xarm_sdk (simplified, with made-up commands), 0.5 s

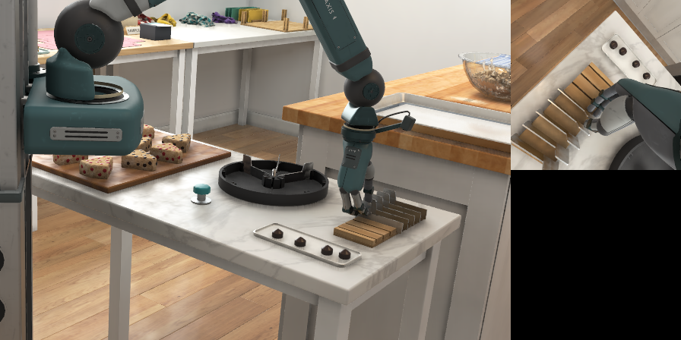R 596 15 46, 45 39 -80, -60 -52 -60, 14, tips 15 32 125, 24 61 125, 7 61 125. Base. Camera 56 -1306 534, 22 93 -30, 98 -21 8
arm.set_servo_cartesian([596.1, 15.5, 46.0, -143.1, 0.1, -49.0])
arm.set_gripper_position(125)
arm.move_thumb(14.9, 32.1, 124.7)
arm.move_index(24.1, 61.3, 125.5)
arm.move_middle(6.6, 61.1, 125.0)
base.move(0.0, 0.0, 0.0)

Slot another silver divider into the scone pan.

arm.set_servo_cartesian([596.0, 15.5, 46.2, -143.1, 0.1, -49.0])
arm.set_gripper_position(0)
arm.move_thumb(14.9, 39.5, 124.0)
arm.move_index(23.3, 55.1, 125.8)
arm.move_middle(6.7, 56.2, 125.3)
